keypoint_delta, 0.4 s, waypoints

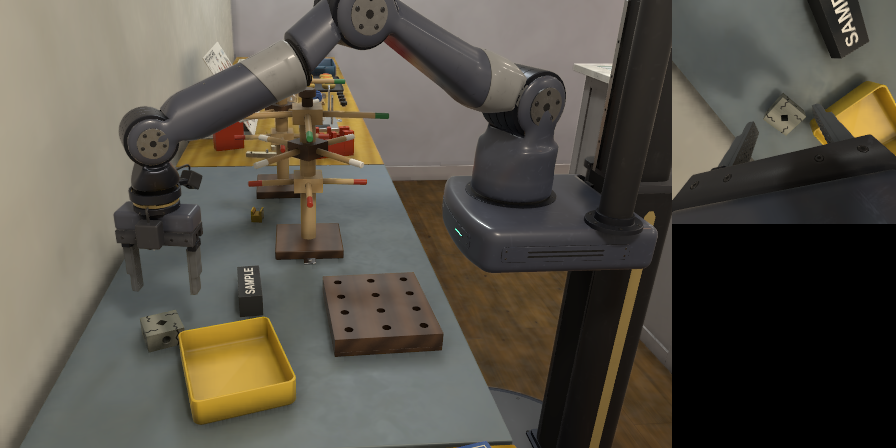R -248 439 769, 0 100 0, 100 0 -9, 77. Base. Camera 1323, 0 40 91, 100 -1 0

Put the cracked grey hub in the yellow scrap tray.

R504512485503499459493500542 B500500500
